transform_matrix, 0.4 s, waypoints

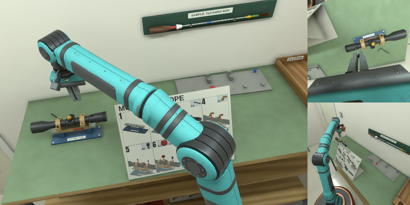R 579 510 1100, 0 -1 -100, 4 100 -1, 7. Base. Camera -147 281 1757, 70 -6 -72, -15 -99 -7
matrix: -0.999 0.043 0.003 0.579 0.043 0.999 -0.006 0.510 -0.003 -0.006 -1.000 1.100; gripper: 0.007
base: 0.000 0.000 0.000

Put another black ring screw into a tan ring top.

matrix: -1.000 -0.001 0.002 0.573 -0.001 1.000 -0.007 0.529 -0.002 -0.007 -1.000 1.022; gripper: 0.000
